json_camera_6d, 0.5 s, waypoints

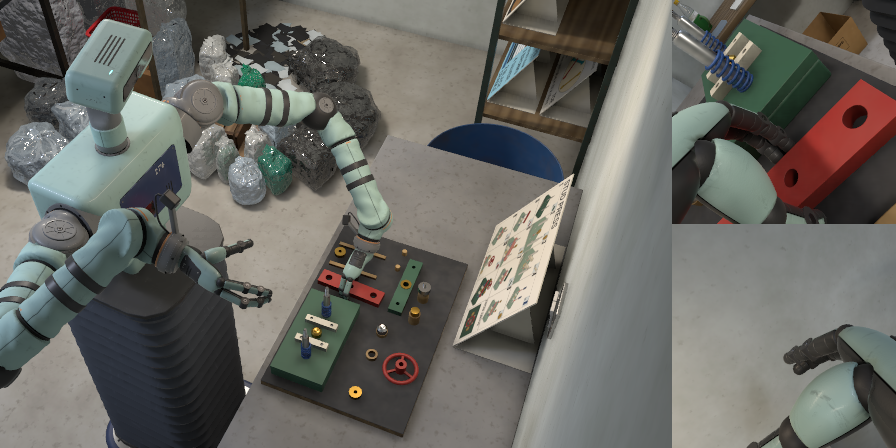R -123 69 1197, 89 -6 45, 33 77 -55, 81, tips 13 -10 103, 18 89 104, 3 90 105. L 38 157 1960, -2 66 75, 44 -67 60, 50, tips 12 -8 105, 20 -71 105, 6 -71 105. Base. Camera 1608, 1 -66 -75
{"right": {"position": [-0.123, 0.069, 1.197], "rotation": [0.309, -0.636, -0.707, 0.330, 0.769, -0.548], "gripper": 0.081, "thumb": [0.013, -0.010, 0.103], "index": [0.018, 0.089, 0.104], "middle": [0.003, 0.090, 0.105]}, "left": {"position": [0.038, 0.157, 1.960], "rotation": [-0.897, -0.340, 0.281, 0.441, -0.667, 0.601], "gripper": 0.050, "thumb": [0.012, -0.008, 0.105], "index": [0.020, -0.071, 0.105], "middle": [0.006, -0.071, 0.105]}, "base": [0.000, 0.000, 0.000]}

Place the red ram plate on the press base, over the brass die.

{"right": {"position": [-0.123, 0.070, 1.197], "rotation": [0.309, -0.636, -0.707, 0.330, 0.769, -0.547], "gripper": 0.081, "thumb": [0.013, -0.010, 0.103], "index": [0.018, 0.089, 0.104], "middle": [0.003, 0.090, 0.105]}, "left": {"position": [0.038, 0.157, 1.959], "rotation": [-0.897, -0.340, 0.282, 0.441, -0.667, 0.600], "gripper": 0.035, "thumb": [0.013, -0.016, 0.105], "index": [0.020, -0.062, 0.105], "middle": [0.005, -0.062, 0.105]}, "base": [0.000, 0.000, 0.000]}
